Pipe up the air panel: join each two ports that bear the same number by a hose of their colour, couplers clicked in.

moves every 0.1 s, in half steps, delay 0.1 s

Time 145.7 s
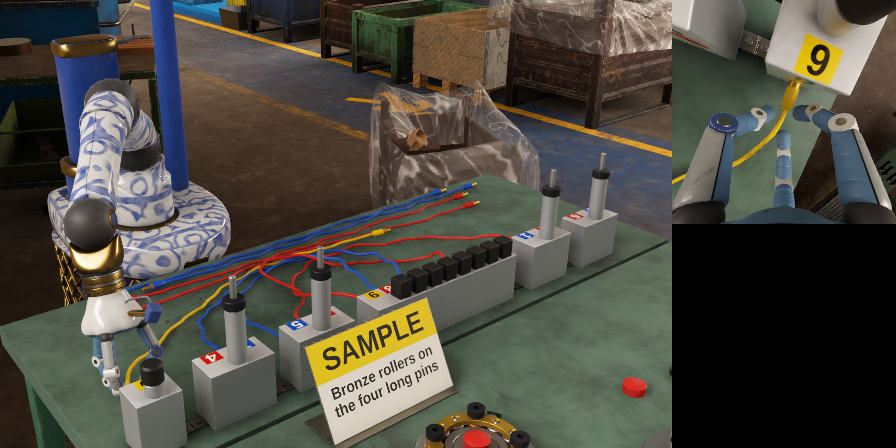C524 R420677501518595475412504452026t500480647i518510647m480511647e400595595

R498488502
R495462507
R486438516500498500500
R474424532500492500500e472448532
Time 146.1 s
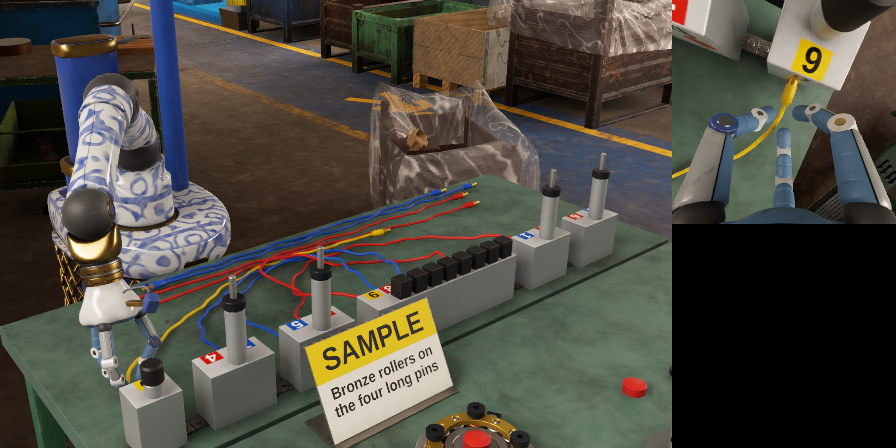C524 R419672502518595475412504452024t500480647i517510647m483510647e399593596

R469424553502486500500e466436545
R472438573502480502500
R492462588502474502500
R522484594502472502500
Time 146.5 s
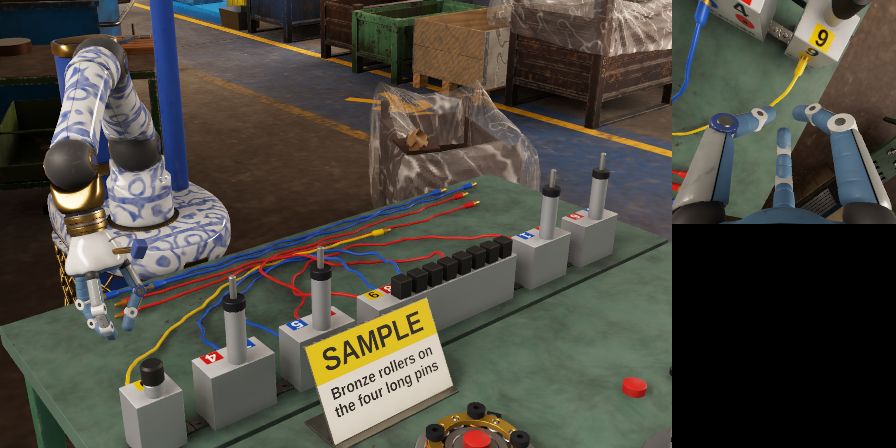C524 R414658513520595476417503444023t500480647i517510647m483510647e394579606

R544498593502474502500
R557506589502474502500
R561510588502474500500
R563510588502474500500
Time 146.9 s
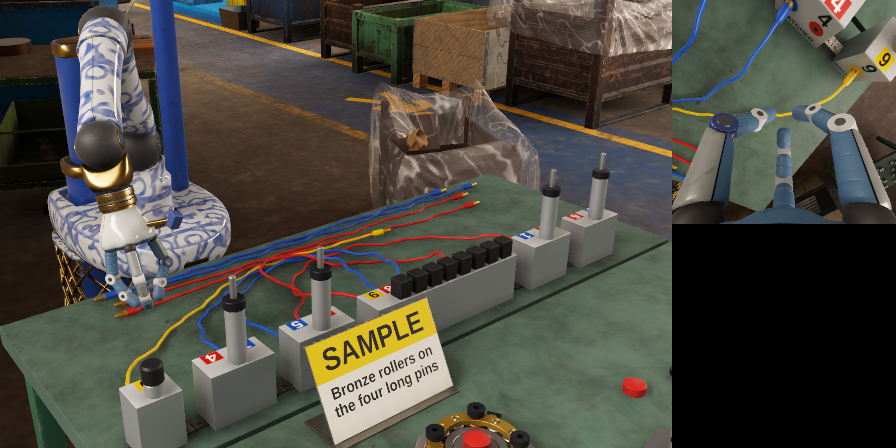C524 R423657536524595481432503427023t500480647i517510647m483510647e393568620

R563510588502474502500
R563510586502474502500
R561508586502474502500
R561508586502474500500
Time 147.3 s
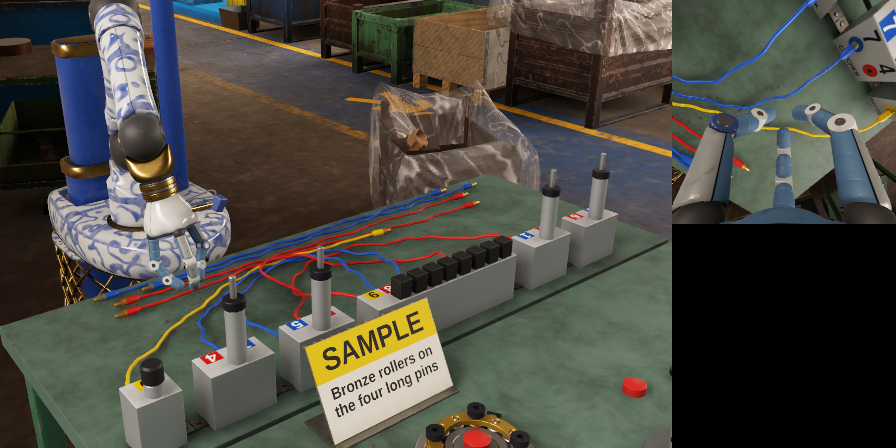C524 R437659555526596486448502415023t500480647i517510647m483510647e396562630

R563510586500474500500
R561510586500474502500
R561508586502474502500
R563508586502474500500
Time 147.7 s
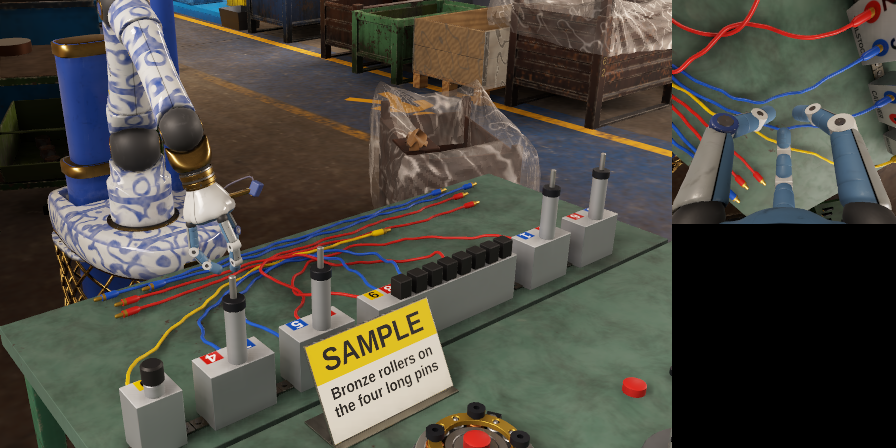C524 R451661575527596491465501406023t500480647i517510647m483510647e398559638

R561508586500474500500
R561510586500474500500
R563508586502474500500
R561508586502474500500
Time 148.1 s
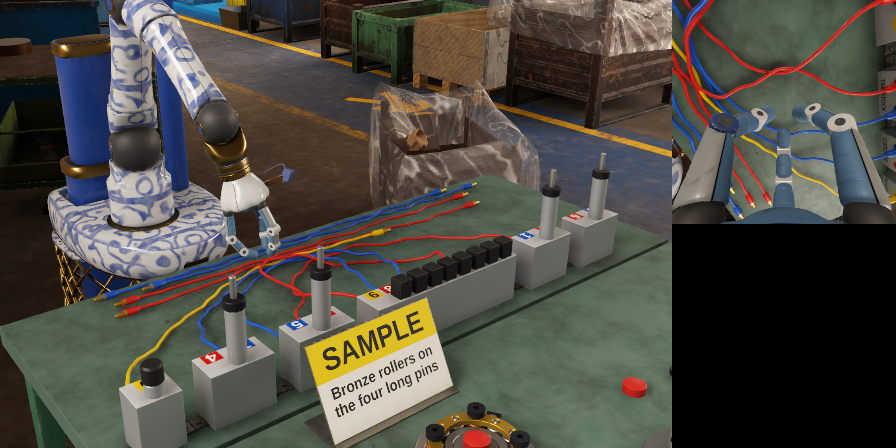C524 R465663594528596497485501401023t500480647i517510647m483510647e401557644

R561510586500474500500
R563510586500474500500
R561508584500474500500
R561508586500474500500
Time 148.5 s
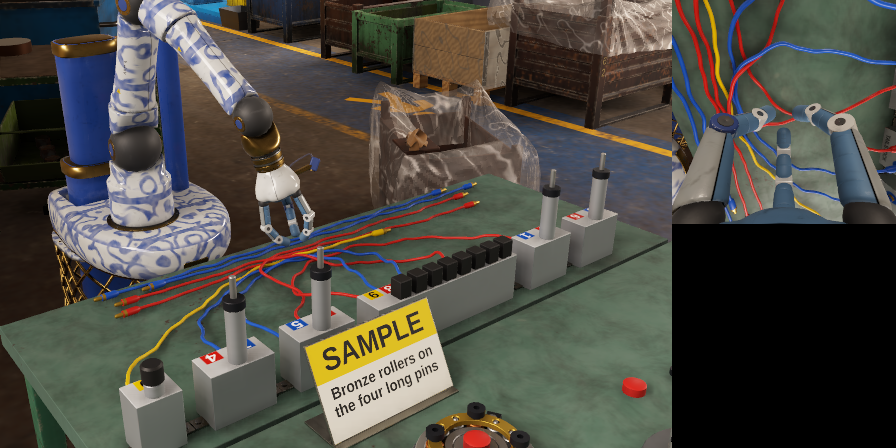C524 R478666613527596502505501400023t500480647i517510647m483510647e405557647

R563508586500474500500
R563510586500476500500e533510489
R563510586500476500500e537512491
R561510586502474500500
